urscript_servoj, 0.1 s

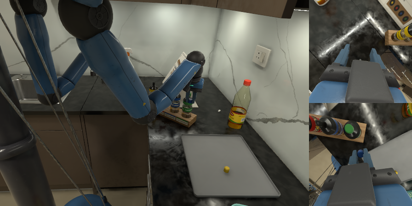R joints 0 23 100 7 -109 -25, 592 -193 184, 23 12 -97, 47 -88 0, 20. L joints 19 -7 130 12 -87 -16, 480 308 183, 62 0 -79, 0 -100 0, 64. Torso joints 776. Base. Camera -138 -650 616, 63 61 -48, 71 -70 5
servoj([0.0078, 0.3953, 1.7444, 0.1265, -1.9081, -0.4435]) # right
rq_move(201) # right
servoj([0.3384, -0.1234, 2.2759, 0.2074, -1.5166, -0.2773]) # left
rq_move(81) # left
set_torso([0.776])
set_base([0.000, 0.000, 0.0000])

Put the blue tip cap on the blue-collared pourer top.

servoj([-0.0828, 0.4639, 1.7074, 0.1097, -1.9307, -0.3588]) # right
rq_move(217) # right
servoj([0.3395, -0.1235, 2.2760, 0.2088, -1.5168, -0.2782]) # left
set_base([0.000, 0.000, -0.0003])
